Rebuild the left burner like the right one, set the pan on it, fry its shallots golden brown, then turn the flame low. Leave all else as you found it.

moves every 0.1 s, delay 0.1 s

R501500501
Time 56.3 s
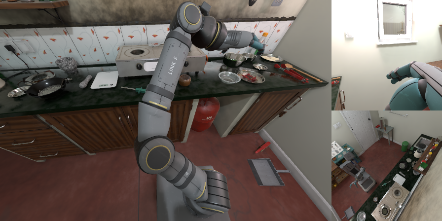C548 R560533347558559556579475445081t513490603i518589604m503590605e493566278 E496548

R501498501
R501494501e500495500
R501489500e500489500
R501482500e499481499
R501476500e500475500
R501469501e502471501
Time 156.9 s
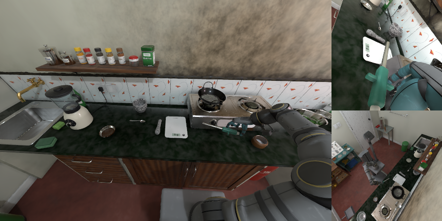C541 R597620347498600499426499567041t513502605i513574606m505537553e581562265 E503541

hold
hold
hold
R500500501
hold
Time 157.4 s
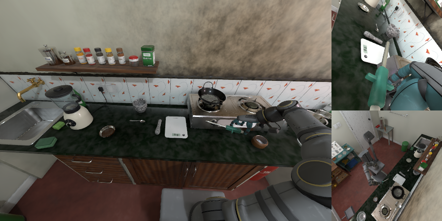C541 R599617346496600498426499568041t513502605i513574606m505537553e582563266 E503541

B501497500
B504488500
B509474500
B514460499
B518450499
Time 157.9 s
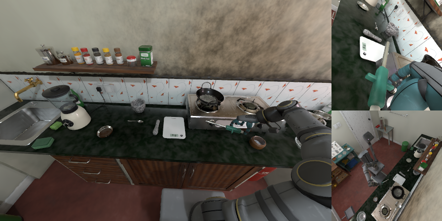C541 R602616347496600498427499568041t513502605i513574606m505537553e583562267 E503541

B520443499
B521439499
B521438499
B520442499
B518449499
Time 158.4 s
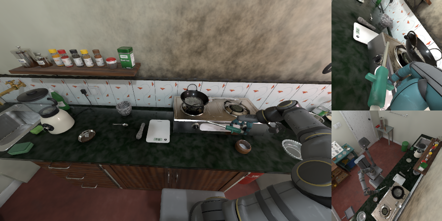C541 R598612345496600498427499568041t513502605i513574606m505537553e577557264 E503541

B514460499
B509473499
Rt502518500m500501499 B504487500
hold
hold
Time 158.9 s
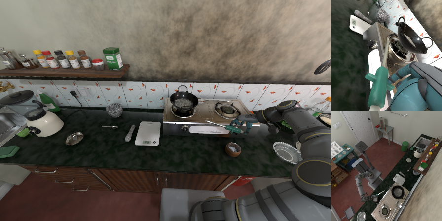C541 R598620343496600498427498568042t513502605i513574606m505538553e580565262 E503541

hold
hold
R500501507
R500503516499500501500
R501507531499500502500
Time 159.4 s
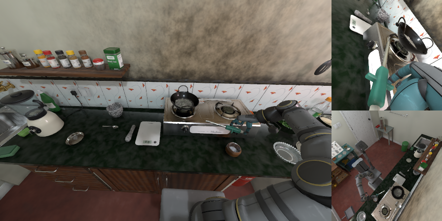C541 R598619343496600498427499568042t514502605i513574606m505538552e581565262 E503541

R502510545498500503500
R502512556498500504500
R501514562498500504500
R498514560498500504500
R494515554498500503500
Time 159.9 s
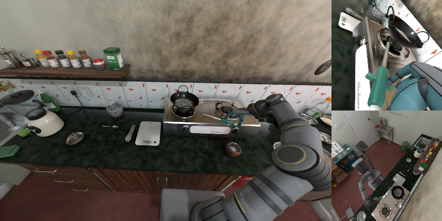C541 R599623362491599495426497568042t514502605i513574606m505538552e587576277 E503541

R489514545499500502500
R484513537
R480511528500501501500
R476510521
R475509516
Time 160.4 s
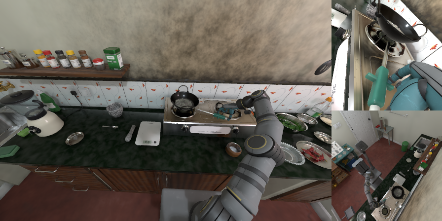C541 R594629378488599493427496568042t514502605i513574606m505538552e584590296 E503541

R476509513
R480509510
R486508507
R492506504
R495504502
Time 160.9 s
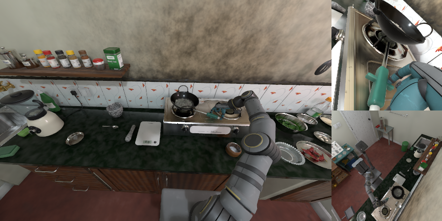C541 R586633382488599493427496568042t514502605i513574606m505538552e583590298 E503541

hold
R499501500
hold
hold
Rt500509500i500492500
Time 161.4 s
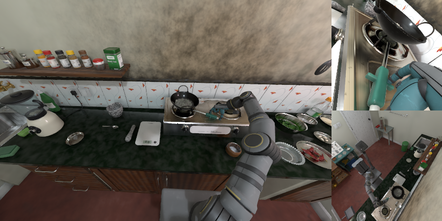C541 R585634383488599493427496568042t514502605i513574606m505538552e583590298 E503541

Rt501500500i500499500
Rt500499500i500500501
Rt500500501i500500501
Rt500500501
Rt500500501i501500500
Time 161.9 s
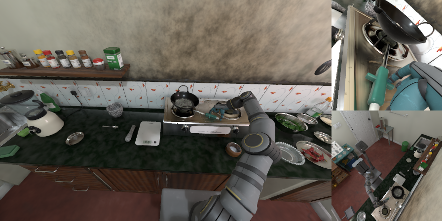C541 R585634383488599493427496568048t514497605i513579606m505538552e583590298 E503541

Rt500495499i501505499m500499504
Rt499492497i500509498m500498506
Rt499493498i500510498m500499507
Rt499496499m500500505
Rm500501504
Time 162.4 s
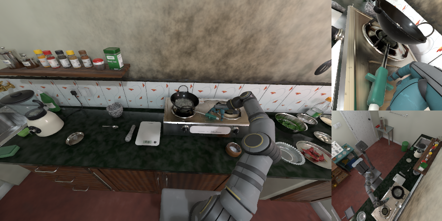C541 R585634383488599493427496568060t513489603i513588604m505536559e583590298 E503541

hold
Ri499499500
Rm500500501
hold
hold
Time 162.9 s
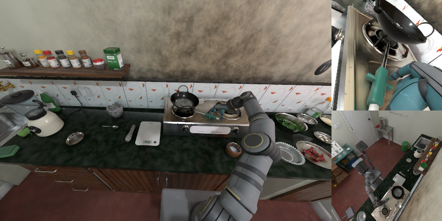C541 R585634383488599493427496568061t513489603i513588604m505537562e583590298 E503541

R500497500
R499494500
R499487501
R498479500
R498468498
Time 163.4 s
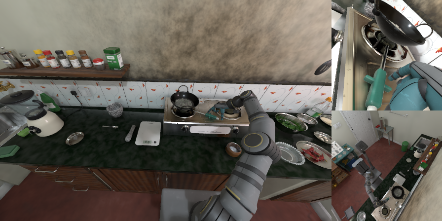C541 R585632383488599493427496568061t513489603i512588604m505537562e582589298 E503541

R498459495
R498453493
R499452491
R499461492
R499471494
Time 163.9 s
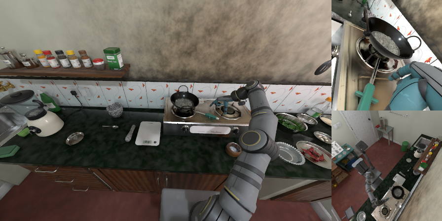C541 R584615381488599494427496568061t513489603i512588604m505537562e579586299 E503541

R500484496
hold
hold
hold
hold
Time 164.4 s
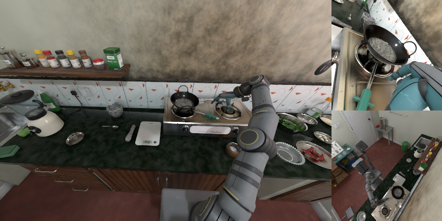C541 R584610379488599493427496568061t513489603i512588604m505537562e578586299 E503541

hold
hold
hold
hold
hold
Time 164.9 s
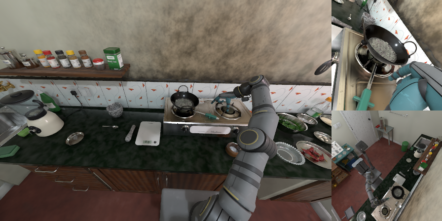C541 R584610379488599493427496568061t513489603i512588604m505537562e578586299 E503541

hold
hold
hold
hold
hold
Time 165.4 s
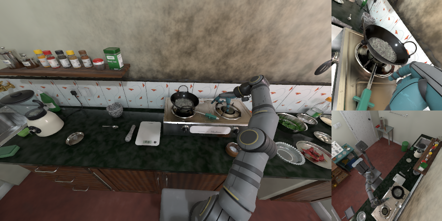C541 R584610379488599493427496568061t513489603i512588604m505537562e578586299 E503541

hold
hold
hold
hold
hold
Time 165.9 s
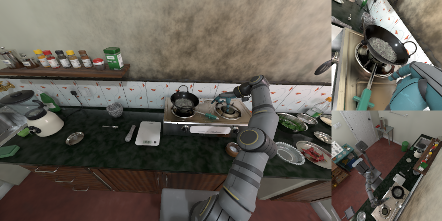C541 R584610379488599493427496568061t513489603i512588604m505537562e578586299 E503541

hold
hold
hold
hold
hold
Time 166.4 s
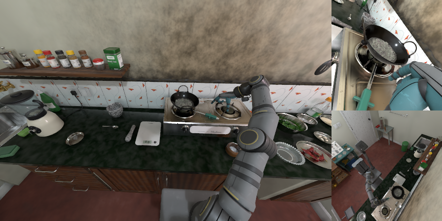C541 R584610379488599493427496568061t513489603i512588604m505537562e578586299 E503541

hold
hold
hold
hold
hold
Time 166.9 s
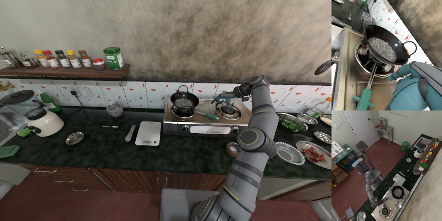C541 R584610379488599493427496568061t513489603i512588604m505537562e578586299 E503541

hold
hold
hold
hold
hold
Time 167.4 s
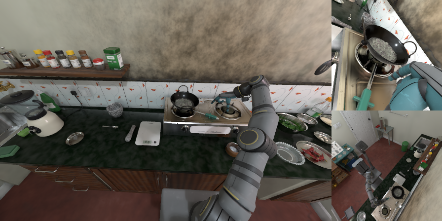C541 R584610379488599493427496568061t513489603i512588604m505537562e578586299 E503541

hold
hold
hold
hold
hold
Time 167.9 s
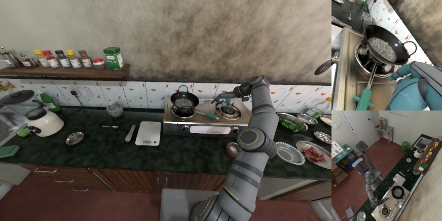C541 R584610379488599493427496568061t513489603i512588604m505537562e578586299 E503541

hold
hold
hold
hold
hold
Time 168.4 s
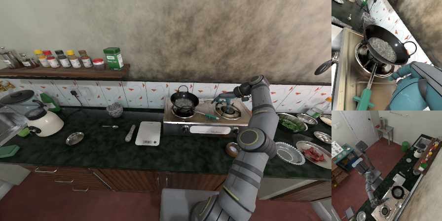C541 R584610379488599493427496568061t513489603i512588604m505537562e578586299 E503541

hold
R496501498502498499500
R491503494504497498500t500501500
R482506488509494496500
R474509481513491494500
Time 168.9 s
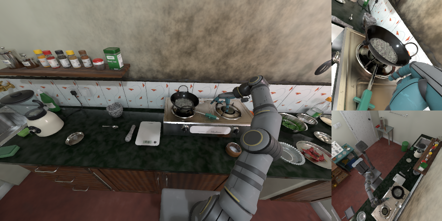C541 R582610379489599495426495567060t513490603i512588604m505537562e578583297 E503541

R467513476516489493500e503459445
R463516473517487492500t500502501i500498501e499464447
R461517473518487492500t500501501i500499501
R461518472518486491500t500502501i500498501
R461518472518486491500t500501500i500499500
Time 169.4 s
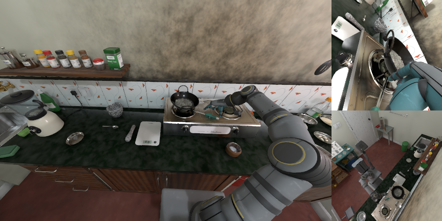C541 R570615371499599517416490553058t513491604i512587604m505537562e579568277 E503541

R461519472518486491500
R462519472518486491500
R462518472518486492500
R462518472518486492500i500503499
R462517473518486492500i500503499
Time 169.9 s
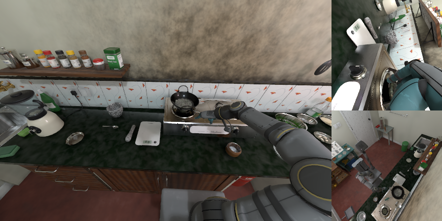C541 R555623360505591542406490533055t513492604i513583606m505537562e576561261 E503541

R462518473518486491500
R463517474518487491500t500501501i500502500
R464517474518487492500
R467516476517488493500
R473513481513490494500
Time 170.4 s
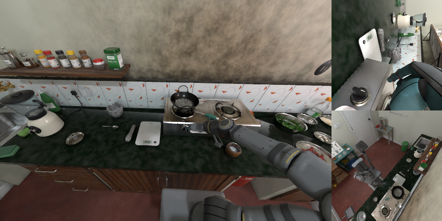C541 R540629351506576564401496514056t513493604i513585605m505537562e581564249 E503541

R481509487509492496500
R489505493505495497500
R495502497
hold
hold
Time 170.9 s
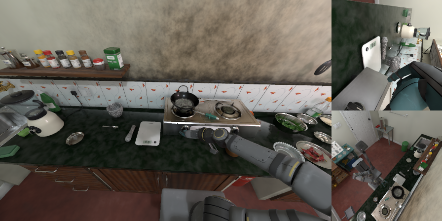C541 R534632346504569573400500505055t513493604i513585605m505537562e585568246 E503541

hold
hold
Rt500499500i501501500m500500504
Rt500498500i502502500m499504519
Rt500497499i504503500m498522536
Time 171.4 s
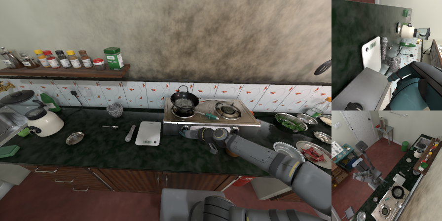C541 R534632346503569572400500505056t513493604i513586605m505537565e585568246 E503541

Rt500497499i504502499m498543536
Rm499543521
Rm500531506
Ri501501500m500516500
hold
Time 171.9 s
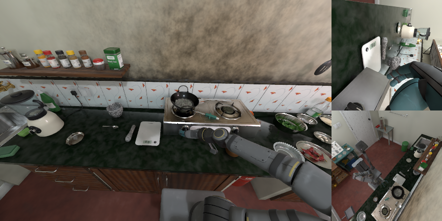C541 R534632346503569572400500505081t513490603i517589604m503585605e585568246 E503541

hold
hold
hold
hold
hold
